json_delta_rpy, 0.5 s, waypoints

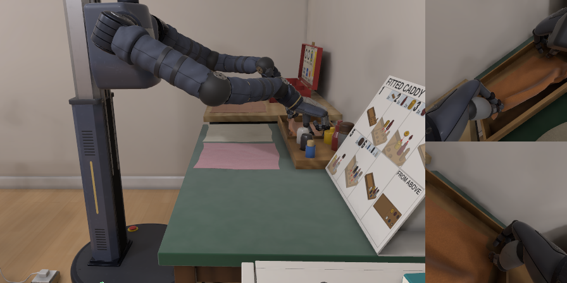R 692 -37 778, 20 -5 -98, 98 0 20, 5, tips 15 33 124, 16 62 125, 6 43 75, -10 40 66, -22 39 59. L 617 176 801, -1 -12 -99, -100 7 0, 0, tips 14 -45 125, 24 -46 124, 6 -57 127, -11 -43 56, -22 -42 51. Base. Camera 453 -1313 1150, -10 95 -29, 100 9 -3

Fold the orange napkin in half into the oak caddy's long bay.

{"right": {"position": {"x": 3.8, "y": 1.2, "z": -2.2}, "rotation": {"roll": -0.2, "pitch": -0.4, "yaw": 0.5}, "grip": 0.08, "thumb": {"thumb_x": -0.2, "thumb_y": -2.8, "thumb_z": 1.6}, "index": {"index_x": 0.5, "index_y": 0.3, "index_z": -0.2}, "middle": {"middle_x": 0.0, "middle_y": 0.0, "middle_z": 0.1}, "ring": {"ring_x": 0.0, "ring_y": -0.7, "ring_z": -0.6}, "little": {"little_x": 0.2, "little_y": 0.0, "little_z": 0.0}}, "left": {"position": {"x": 0.3, "y": 0.0, "z": -0.2}, "thumb": {"thumb_x": 3.8, "thumb_y": -23.3, "thumb_z": -9.9}, "index": {"index_x": -3.4, "index_y": 8.4, "index_z": -3.5}, "middle": {"middle_x": -1.1, "middle_y": 15.6, "middle_z": -7.7}, "ring": {"ring_x": -0.2, "ring_y": -0.1, "ring_z": -0.1}, "little": {"little_x": 0.5, "little_y": 0.0, "little_z": 0.1}}}
